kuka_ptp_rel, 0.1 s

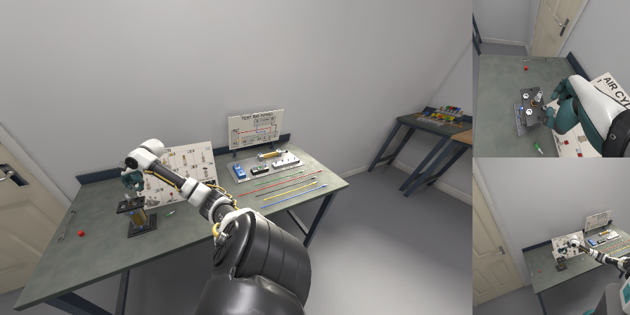R joints 30 40 91 48 -82 10, 552 -422 1070, 2 23 -97, 100 -6 1, 8, tips 17 30 106, 18 64 108, 6 44 74, -10 40 66, -22 39 59. Torso joints 444. Base. Head -74 35. Camera 16 -90 1564, 22 -79 -57, -96 -27 0

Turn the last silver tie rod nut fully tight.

PTP_REL {A1 0.79, A2 0.49, A3 -0.37, A4 1.91, A5 -1.30, A6 -3.60}
GRIP(8.6)
